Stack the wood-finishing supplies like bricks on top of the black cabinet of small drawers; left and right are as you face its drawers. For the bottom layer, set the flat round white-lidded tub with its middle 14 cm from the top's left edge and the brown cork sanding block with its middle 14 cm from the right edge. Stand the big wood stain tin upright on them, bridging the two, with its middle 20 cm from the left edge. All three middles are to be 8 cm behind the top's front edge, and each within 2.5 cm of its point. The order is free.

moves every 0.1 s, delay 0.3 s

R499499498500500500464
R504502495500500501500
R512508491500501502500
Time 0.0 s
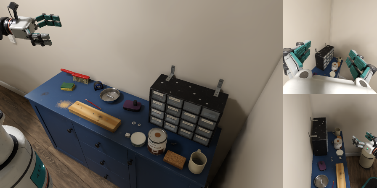C542 R416580438600507497496518402120e367505349

R522516486500501504500
R531524482500502506500
R536528478499503508500
R537529477499503511500
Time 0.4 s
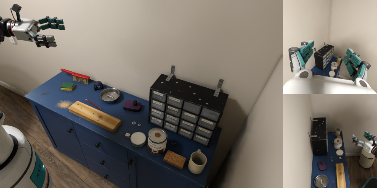C542 R418581437600508496495518402107e367505349

R537530477500503512500
R537530477500504512500
R537530478499504513500
R537530478499504514500
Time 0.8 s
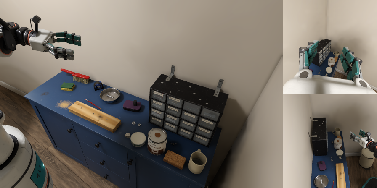C542 R434594428598520492489516402084e369505348

R537531477499504514500
R537531478499504514500
R538530480499504513500
R538530481499503513500
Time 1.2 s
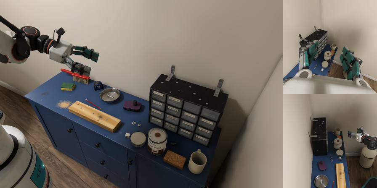C542 R451608419592538486481512403084e371505350

R538531481500503512500
R538531481500503511500
R538531482500503509500
R538531483500503508500
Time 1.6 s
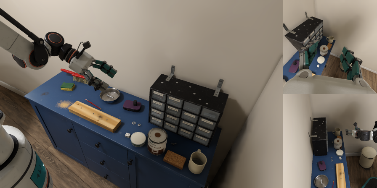C542 R470624409580557480473505404084e378506356

R539531483500503507500
R539531483501502505500
R539532484502502505500
R538532485502503505500
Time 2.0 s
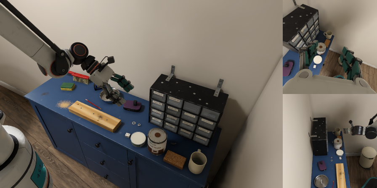C542 R488638402571567476468501405084e392510365

R539532486503504506500
R539532486503504507500
R539532487503504507500
R538532488503504507500
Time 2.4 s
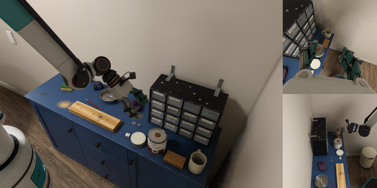C542 R503651396566572476465500406084e410518371

R538532488503504507500
R538532488504504507500
R539532489504504506500
R539532489503503506500
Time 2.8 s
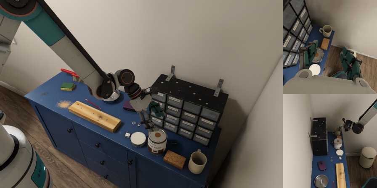C542 R521667391556579475459500409084e427529373

R537531490502503505500
R535529491502503504500
R528523493502502503500
R520516494
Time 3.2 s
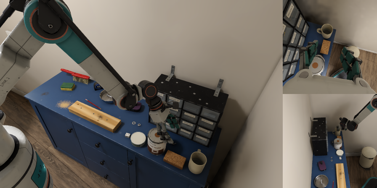C542 R541684385545586476453500412084e443543372

R510507496501500500500
R503501498
R499499499500500500500
hold
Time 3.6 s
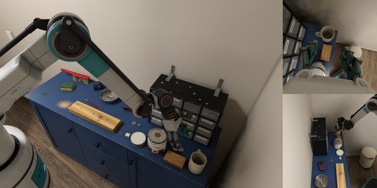C542 R552693383541588477451500413084e453556370

hold
hold
R499498499
R499497498
R499497498
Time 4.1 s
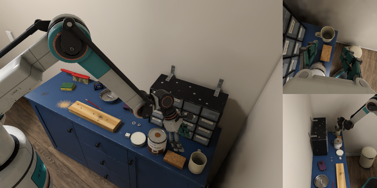C542 R553694383540589477451500413084e453557370

hold
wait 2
R499503499e502508500
R499510499e502515500
R499517499e502522500
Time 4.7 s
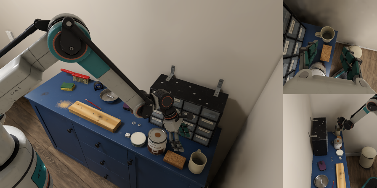C542 R553693382541588477451500413084e453556370

R500522499e503526501
R500525499e504528501
R499522499e503525501
R499517499e501521500
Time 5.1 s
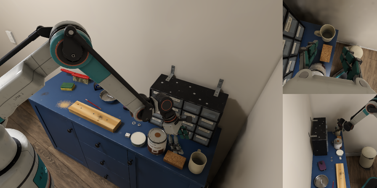C542 R553700382541589477451500413084e453561370

R499514499e501519500
R499515499e501520500
R499515499e501520500
R499516499e501521500
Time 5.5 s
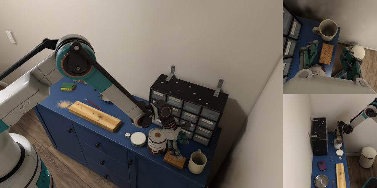C542 R553710382541588477451500413084e454571370

R499517499e501522500
R499516499e500521500
R499510499e499516499
Re499509499
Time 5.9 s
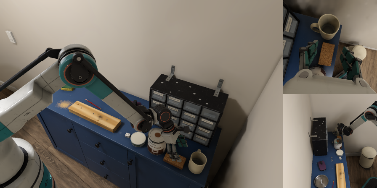C542 R553717382541588477451500413084e454579370

hold
hold
R500499499
hold
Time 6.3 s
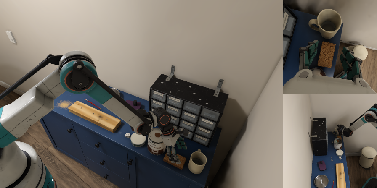C542 R553721382541588477451500413084e453584370

R500502499
R503509499
R506517498
R508523496
R507524495500500500487
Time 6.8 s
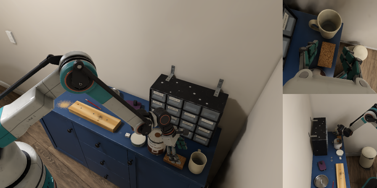C542 R553721382541588477451500413084e453585370

R505520496
R504515497
R502509497
R501505498
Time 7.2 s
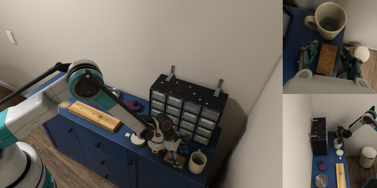C542 R556731381540588477451500413083e458593370

hold
hold
R499498499500500500480
hold
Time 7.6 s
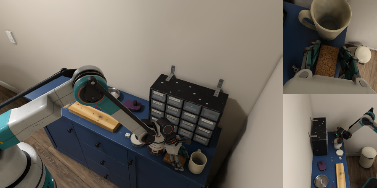C542 R558737380541588477451500413071e460598370

hold
hold
hold
hold
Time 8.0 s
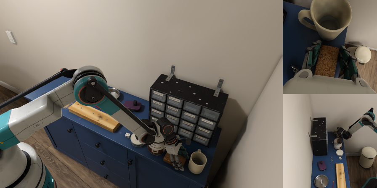C542 R558737380540588477451500413062e460598370

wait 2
R501488502
R503476504
R504463506501499500500
R506452507501498500500
R507447507500496500500
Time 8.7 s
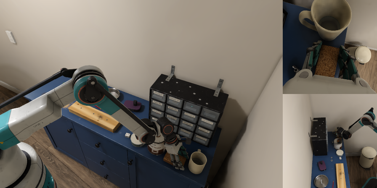C542 R558735381541588477451500413061e460597370

R509446506500494499500
R510446506500493499500
R511445506500492499500
R511445506500491499500
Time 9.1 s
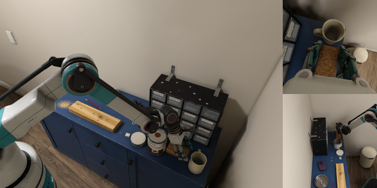C542 R561716384540589479454500411061e454584369

R510446506500491499500
R511446509500490499500
R512447513500489500500
R514450518500488499500
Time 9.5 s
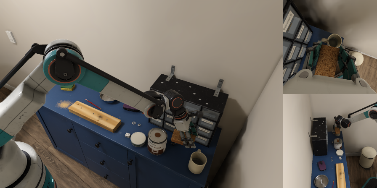C542 R565692387543589483464500407061e446572366

R516453524500487499500
R517457530500487499500
R518462536501486499500
R519470541501487499500
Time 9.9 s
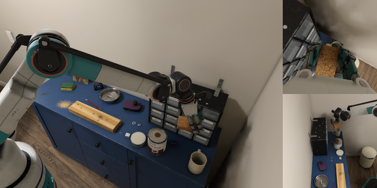C542 R571670393545589490480500402061e439565364

R519477544501488499500
R519484549500489499500
R518491550500491499500
R517498549501493499500
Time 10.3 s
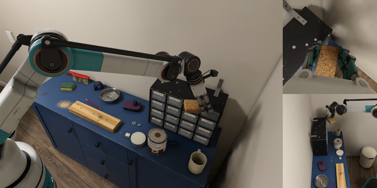C542 R579654409546589499499500400061e440567367

R515502544501494499500
R511505532
R506506519
R502504508
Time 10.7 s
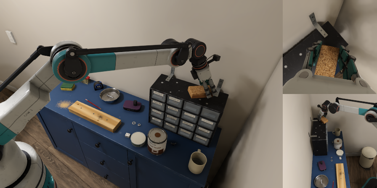C542 R587650431545589505513500401061e448581376

hold
hold
hold
R500506499
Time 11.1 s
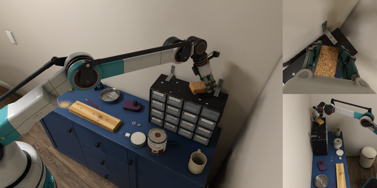C542 R591652441546589507516500401061e452592381

R500513500
R500516500
R499514499
R499511498
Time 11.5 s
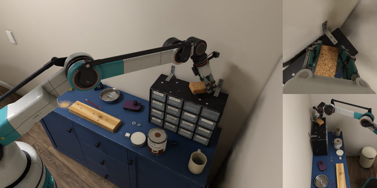C542 R591653441546589507516500401061e453592382

R499507498
R499504498
R499501499500500499516
R499500499
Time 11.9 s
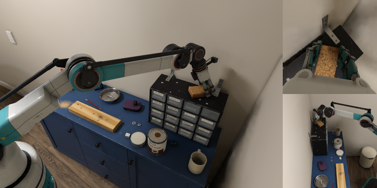C542 R591660441546589507516500401061e453594382

hold
hold
hold
hold
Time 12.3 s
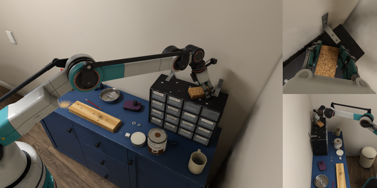C542 R591662441546588507516500401061e453594382

hold
hold
R499498498
hold
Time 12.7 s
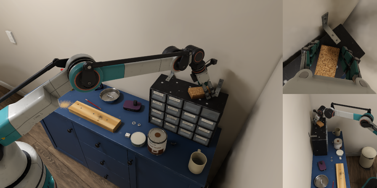C542 R591662441547588507516500401077e453594382

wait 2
R495489498
R491478497
R484468496
R477464494500500500536
R466473491500500499500
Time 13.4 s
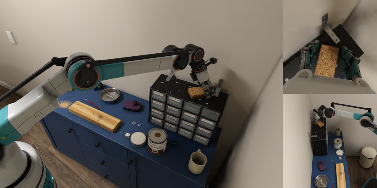C542 R591661441546588507516500401077e452592382

R457487488500501497500
R452498487501501496500
R451504487501501496500
R452507487500502495500
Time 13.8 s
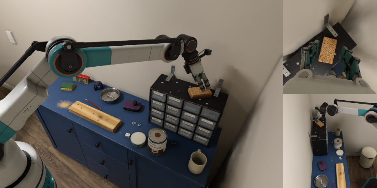C542 R578648438548588507516500401077e443576378

R453508487500502495500
R452509487501502495500
R452510487501502495500
R452510487500502494500
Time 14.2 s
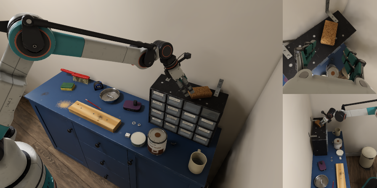C542 R557650433555583507513499401106e426557373

R452511487500502494500
R453512487501502495500
R453512487501502495500
R453512488500502495500
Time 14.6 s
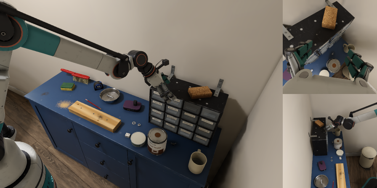C542 R536655428563577506511499401113e413547368

R453513488500502496500
R453514488500502496500
R454515487500501497500
R457514488501501497500
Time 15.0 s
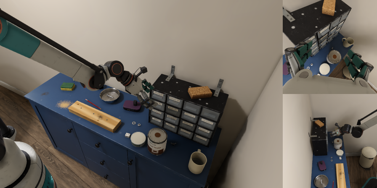C542 R517660424569572505508500400113e403542366

R461513489501501498500
R471510492500501499500
R481506495
R491503498
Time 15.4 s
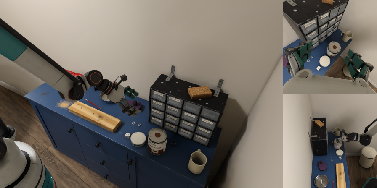C542 R495668418574567505506501400113e397540366

hold
R500499499
hold
hold
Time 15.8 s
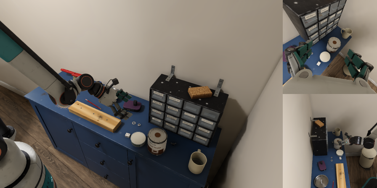C542 R488670416575566504505500400113e396540368

R499501499
R499506499e502508502
R500512499e501514501
R500516499e501519501
R499520499e502522502
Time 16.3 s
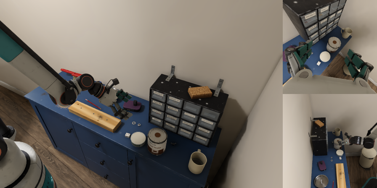C542 R488671416575567504505500400113e396541368

R499524498e504524504
R499524498e506524506
R499521499e502523503
R499520499e501522501
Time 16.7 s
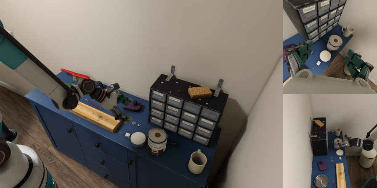C542 R488677417574567504505500400113e397548368

R499520498e502522502
R500520499e502522502
R500520499e502522502
R499518499e500521500
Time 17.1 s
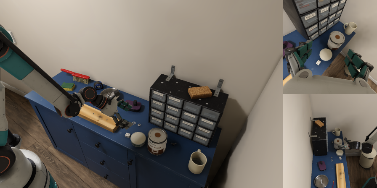C542 R488688417575567504505500400113e398558369

R499519499e501522501
R499520499e501522501
R499520499e502521502
R499517498e501520501
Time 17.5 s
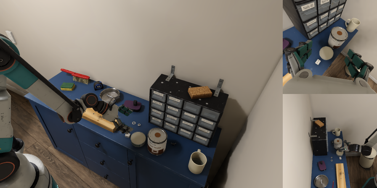C542 R488699417575567504505500400113e398568369

R499519498e501521501
R499519499e501521501
R500518500e501521502
R500519499e501521501
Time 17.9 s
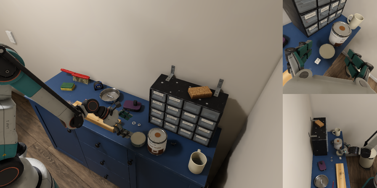C542 R488708416575567504505500400113e397577369

R499519498e501521501
R499515499e498519498
R499510499e495516495
R499505499e498509498
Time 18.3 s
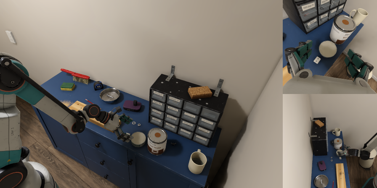C542 R488718416575567504505500400113e398586369

hold
R500499499
hold
hold
